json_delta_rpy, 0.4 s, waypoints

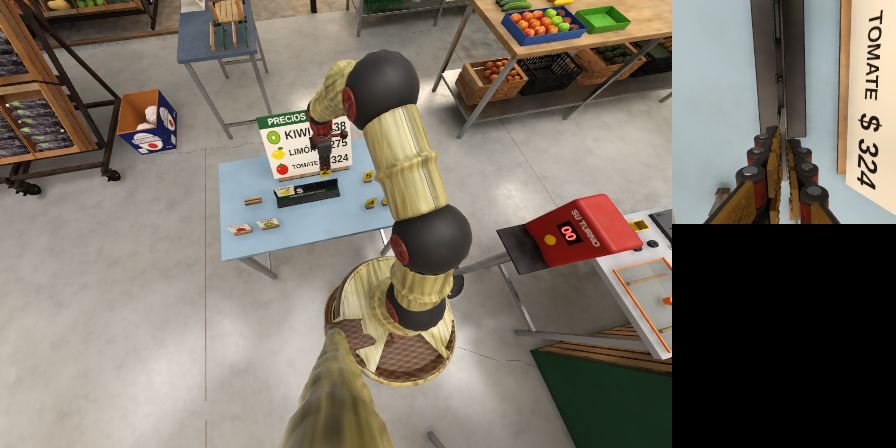R 628 137 216, 1 -1 -100, 100 6 1, 4. Camera 36 185 1012, 37 -6 -93, -16 -99 0

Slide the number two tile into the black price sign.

{"arm": {"position": {"x": -7.5, "y": 78.0, "z": -11.7}, "rotation": {"roll": 0.5, "pitch": 0.0, "yaw": 0.0}, "grip": 0.00}}
